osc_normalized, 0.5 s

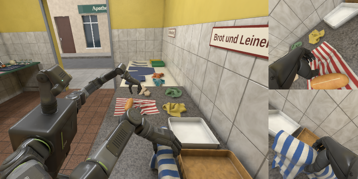R 600 -150 141, 26 -3 -96, 96 -10 27, 60, tips 16 -4 124, 21 72 125, 4 72 125, -13 70 122, -28 68 109. L 481 419 142, 0 0 -100, -100 -1 0, 35, tips 15 -22 124, 21 -72 125, 4 -72 125, -12 -72 122, -27 -75 109. Base. Camera 458 -549 604, 2 91 -41, 100 -3 -3

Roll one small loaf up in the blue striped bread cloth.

[0.000, 0.000, 0.000, 0.000, 0.000, 0.000, 0.05, 0.000, 0.000, 0.000, 0.000, 0.000, 0.000, 0.000, 0.000, 0.000, 0.000, 0.000, 0.000, 0.000, 0.000, 0.000, -0.003, 0.000, 0.001, 0.000, 0.000, 0.000, 0.26, 0.000, 0.000, 0.000, 0.000, 0.000, 0.000, 0.000, 0.000, 0.000, 0.000, 0.000, 0.000, 0.000, 0.000, 0.000, 0.134, 0.000, 0.000]
